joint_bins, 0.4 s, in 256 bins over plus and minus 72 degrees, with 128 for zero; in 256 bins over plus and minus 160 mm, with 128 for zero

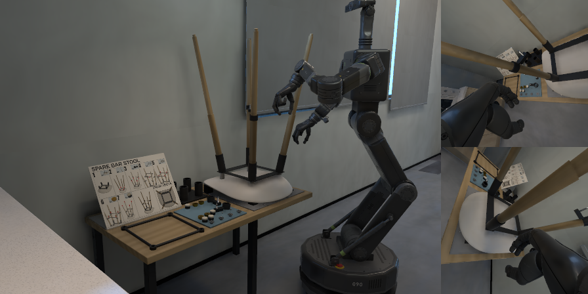R joints 9 54 -66 133 -12 -73 58, 270 -193 830, 11 -20 -97, 95 30 5, 28, tips 15 26 124, 24 68 125, 6 68 125, -10 40 66, -21 39 60. L joints 63 49 -62 132 46 -106 61, 385 206 1050, -9 23 -97, -99 3 10, 33, tips 15 -23 124, 23 -71 125, 6 -70 125, -10 -40 66, -22 -40 59. Torso joints 384. Base. Camera 445 2045 1266, 13 -97 -21, -99 -13 0

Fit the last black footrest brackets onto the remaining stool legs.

128 128 128 128 128 128 128 74 128 128 128 128 128 128 128 128 128 128 128 128 128 128 128 128 128 128 128 128 128 128 87 128 128 128 128 128 128 128 128 128 128 128 128 128 128 128 128 136 188 116
